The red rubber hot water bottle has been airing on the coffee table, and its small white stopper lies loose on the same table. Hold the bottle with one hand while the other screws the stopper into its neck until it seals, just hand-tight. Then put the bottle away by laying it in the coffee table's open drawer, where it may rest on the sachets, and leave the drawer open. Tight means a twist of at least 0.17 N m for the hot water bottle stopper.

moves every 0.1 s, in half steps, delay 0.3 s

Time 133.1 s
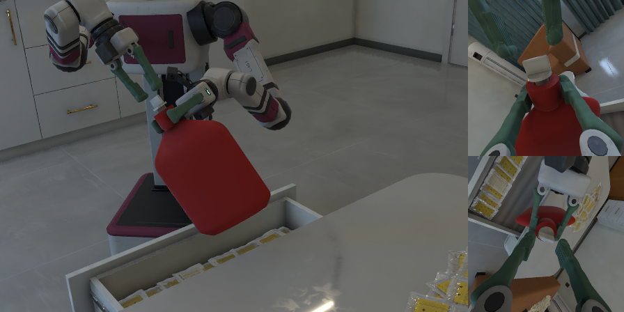C524 R455585538553582477568443454036e400575592 L462599531448510415433557547042e524627614

R500500500518530492500
R502500500518530492500
R502500500518528492500
R502500500518528492500
R500502502520530492500
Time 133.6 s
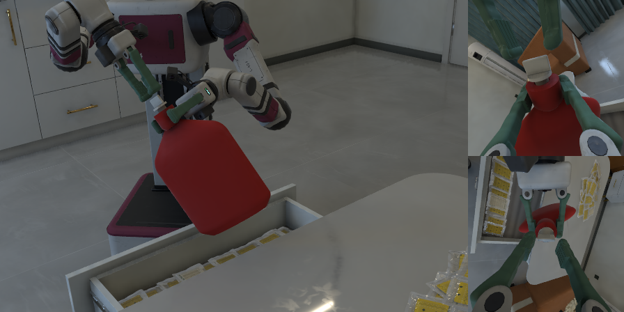C524 R456586538553582477547449428036e400575592 L462599531448510415433557547042e524627614

R500502502520530492500
R502500500518528492500
R502500500518528492500
R502500500518530492500
R502502500518530492500
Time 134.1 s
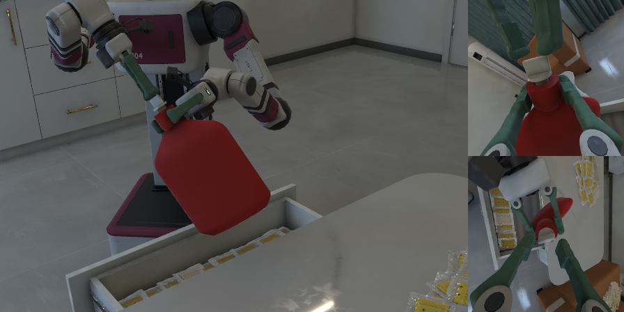C524 R456586538553582478520462410036e401575592 L462599531448510415433557547042e524627614

R502502500518530492500
R500500500520530492500
R500500502521528490500
R501500502519528490500
R502502500518530492500
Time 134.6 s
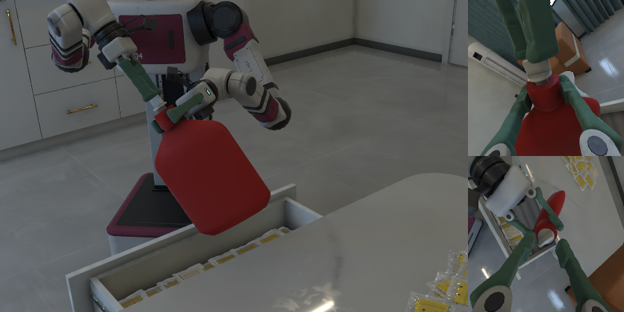C524 R457587538553582477490479403036e401575592 L462599531448510415433557547042e524627614

R502502500520530494500
R500502500520528492500
R500502500518528492500
R502504500516526493500
R506504499513520495500
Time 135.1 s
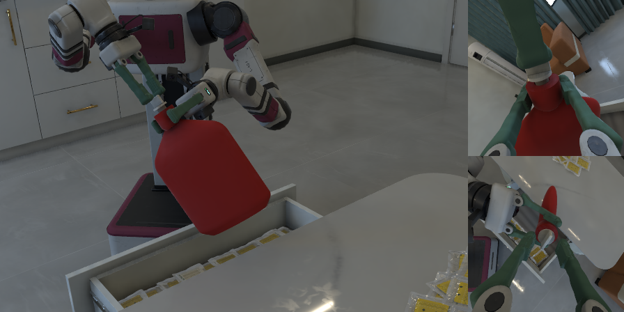C524 R457587538553582478462500407036e401575592 L462599531449510415433557547042e524627614

R506506499509514496500
R506508499505510497500
R504508499
R502506499
hold
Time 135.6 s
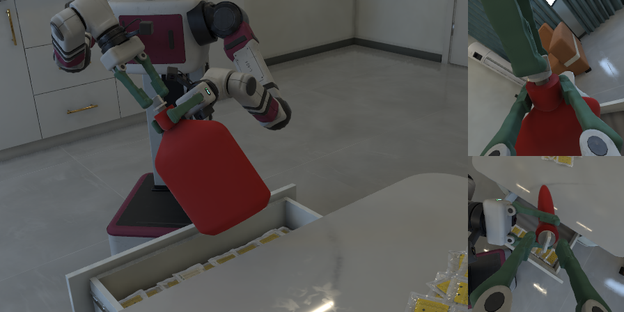C524 R458589537553582478445514418036e402576592 L462599531448510415433557547042e524627614

R500500500
hold
hold
R500498502500500500464
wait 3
R500500500
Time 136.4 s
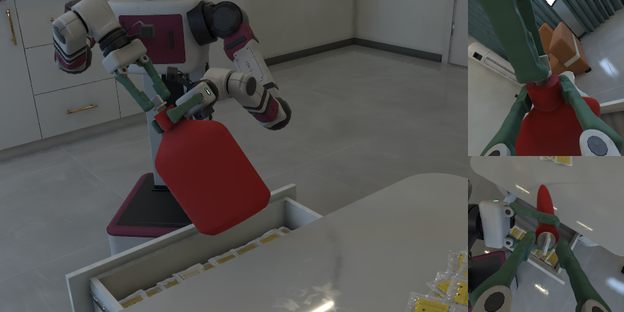C524 R459590537553582478444514418036e402576592 L462599531448510415433557547042e524627614

hold
hold
hold
hold
hold
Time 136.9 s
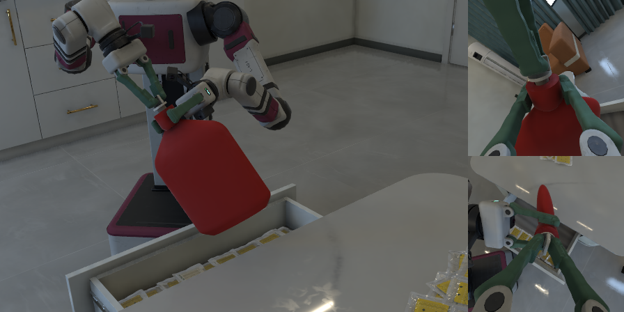C524 R459590537553582478444514418006e402576592 L462599531448510415433557547042e524627614

R500498502504506499500
R500498502523534491500
R500500502541564483500 L500498500
R500500502550578479500
R500500502552580477500
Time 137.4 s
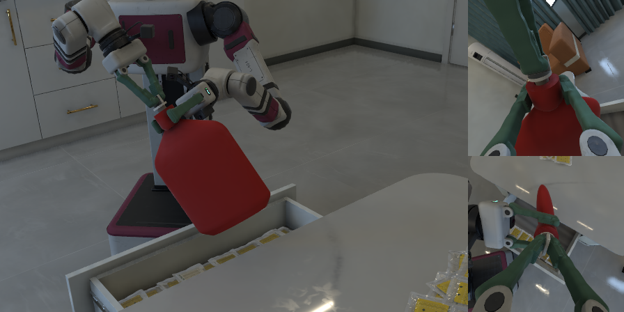C524 R459590537553582478443515419004e402576592 L462598531448510415433557547042e524627614

R500500502554580478500
R500498502554580480500
R500498502554580480500
R501498502554580478500
R501500502554578478500
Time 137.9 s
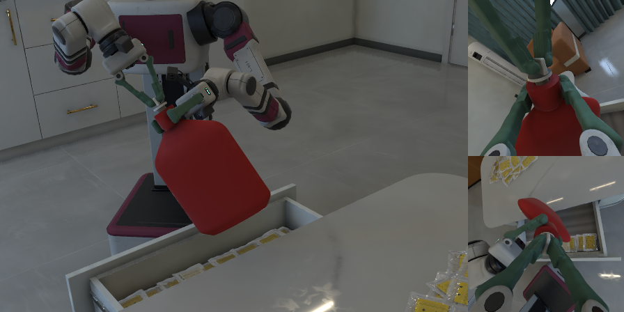C524 R459590537554581477416553489004e402577593 L462599531449510415433557548042e524627614

R501498502552578477500
R499498504552580477500
R499498504554580478500
R501500502555578476500
R501500502552578477500
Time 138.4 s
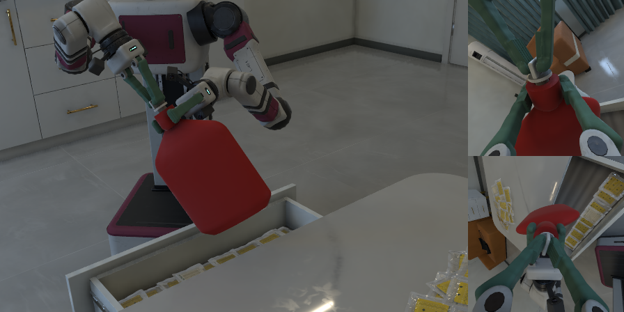C524 R459590537553582477453551572004e403577593 L462598531449511415433557547042e524627614

R500498502552580477500
R500498502552580477500
R500500502552580477500
R500500502550574479500
R501498502532546487500
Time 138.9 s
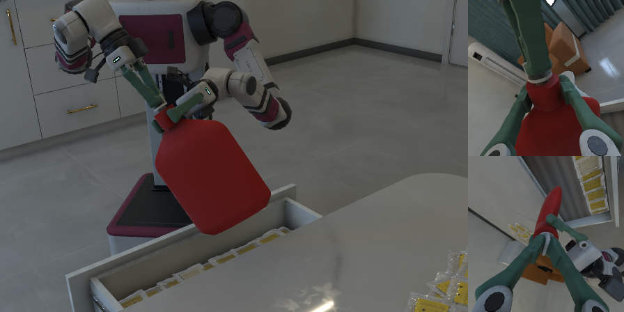C524 R459590537553582477529508595004e403577593 L462598531448510415433557547042e524627614

R500498502
R500498502500502498500
R500498502500500498500
hold
hold
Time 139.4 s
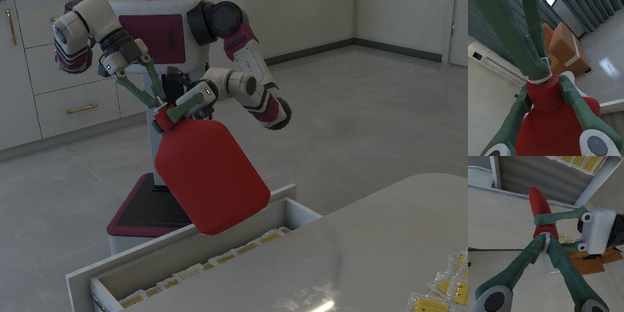C524 R459590537553582477570473566004e403576592 L462598531448510415433557548042e524627614

R500498502500500500534
hold
hold
hold
hold
R500500500
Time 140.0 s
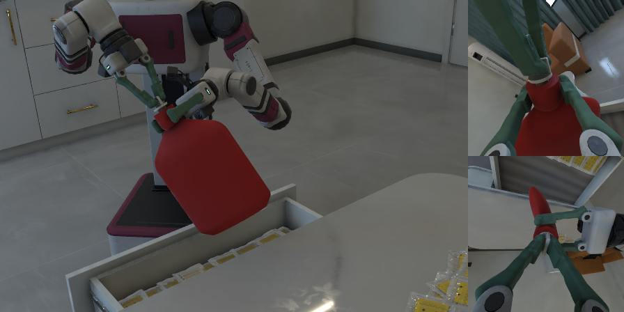C524 R459590537553582477571473565004e403577593 L462598531448510415433557547042e524627614

hold
hold
hold
hold
R500498502496494501500
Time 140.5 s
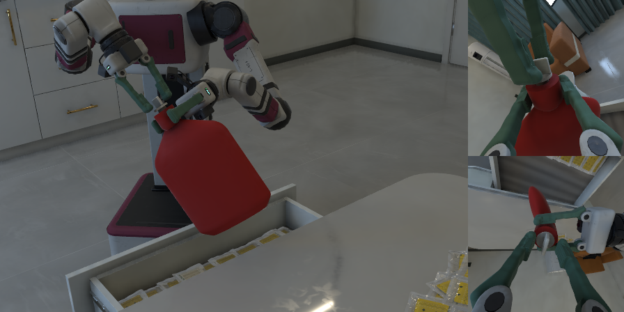C524 R459590537553582478570472565040e403577592 L462599531449510415433557547042e524627614

R500498502477464509500
R500500500457432519500
R500500500446418522500
R500500502444416522500
R500498502446416522500
R500498500445416524500
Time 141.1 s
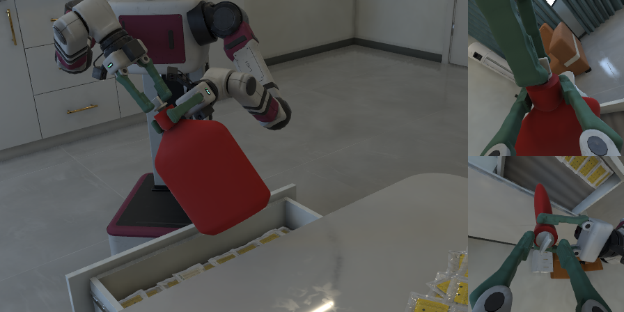C524 R459590537553582478551490585040e403576592 L462598531448510415433557547042e524627614

R500498500443416524500
R500500502446416522500
R498500501446416522500
R498498500443414524500
R500500500445416524500
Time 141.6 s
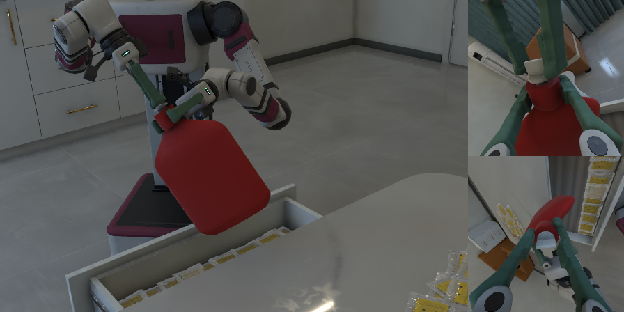C524 R459590537553582477471542586040e403576592 L462598531448510415433557547042e524627614

R501500502446416522500
R500498502446416522500
R500498500446416522500
R500498500446416522500
R500500502444414522500
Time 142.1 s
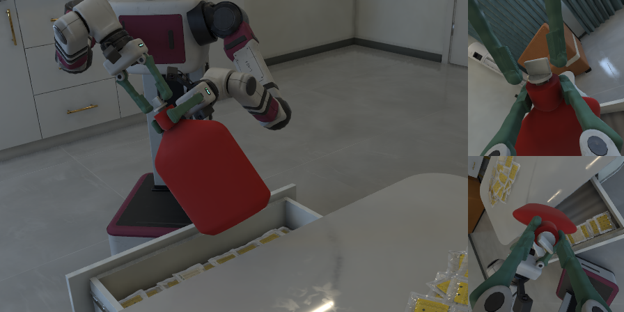C524 R459590537553582478418556509040e403576593 L462598531448510415433557547042e524627614

R500500502443414524500
R500500500445416524500
R500498500446416522500
R500498502446416522500
R498498501446416522500
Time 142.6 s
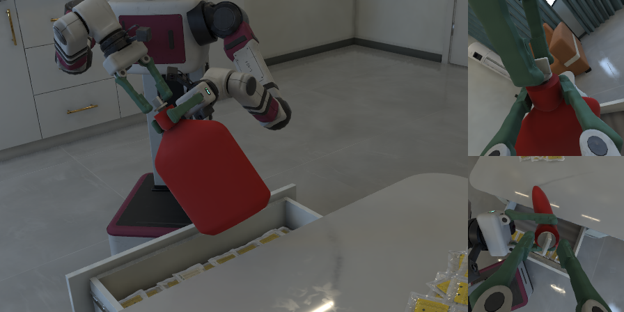C524 R459591537553582477438519424040e403577593 L462598531448510415433557547042e524627614

R500500502446416522500
R500500500443416524500
R500498500443414524500
R500498502446414522500
R500498502446416522500
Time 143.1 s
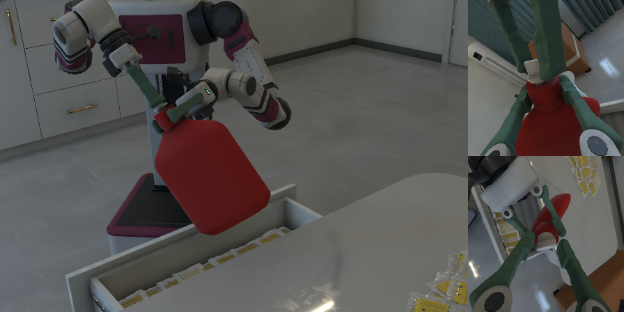C524 R459590537553582478514465407040e403577593 L462598531448510415433557547042e524627614

R500500500445416524500
R500500500445416524500
R500498502446416522500
R500498502448422521500
R500500500468452513500
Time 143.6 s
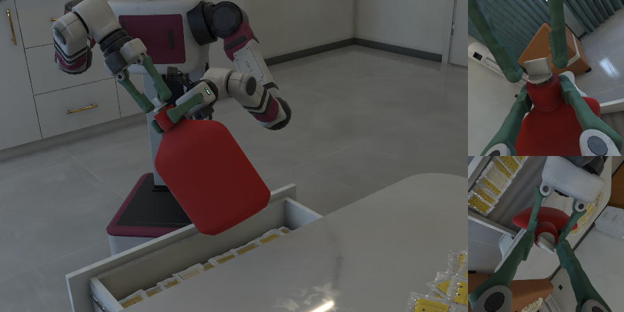C524 R459590537553582478578442475040e403577592 L462598531448510415433557547042e524627614

hold
R500498502498498501500
hold
hold
R500500500500500498460
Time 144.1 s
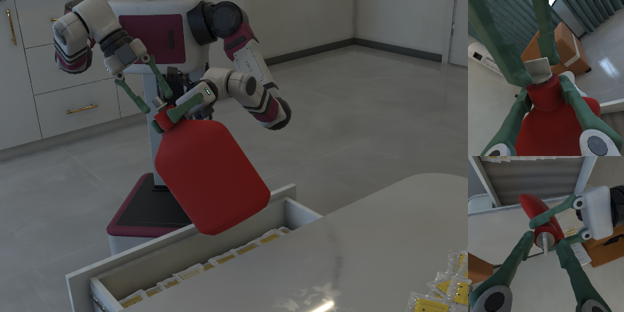C524 R459590537553582478582457537040e403576592 L462598531449510415433557547042e524627614

hold
R500498502500500500500
R500498502
hold
hold
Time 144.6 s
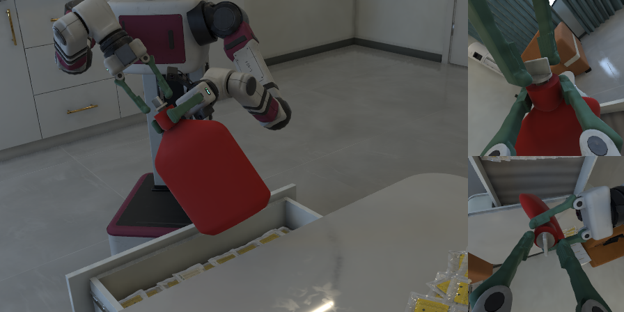C524 R459590537554581478582457538040e402577593 L462598531448510415433557547042e524627614

hold
hold
hold
hold
hold
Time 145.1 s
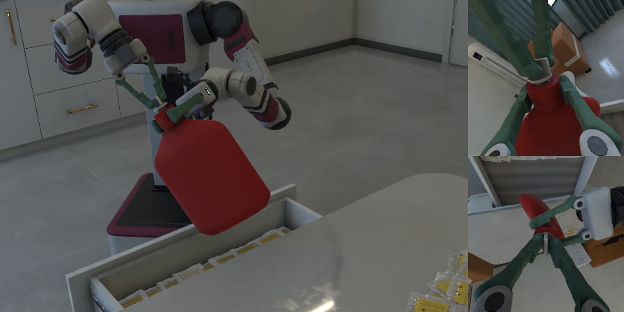C524 R459590537553582478582457538008e403577593 L462598531448510415433557548042e524627614

hold
R500498502504506499500
R500498500523536491500
R500498500543568481500
R500498502552582477500
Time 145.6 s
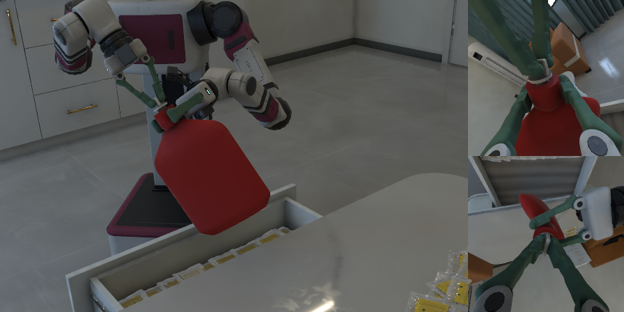C524 R459590537553582478582457538004e403577593 L462598531448510415433557547042e524627614

R500498502554584478500
R500498502557584476500
R500498502557584476500
R500498502555584476500
R500498502554584478500
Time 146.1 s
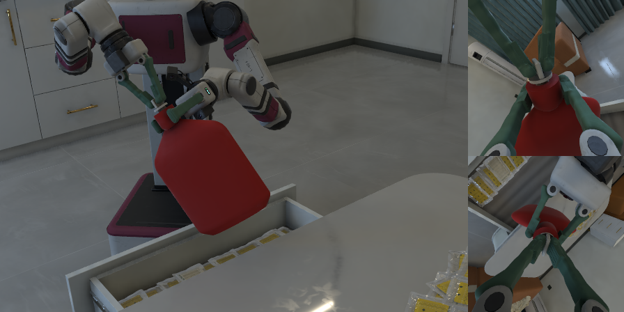C524 R459591537553581477575442469004e403577593 L462598531448510415433557548042e524627614

R500498502557584476500
R500498502555584476500
R498498501555584476500
R500500502555584476500
R500500502555584476500
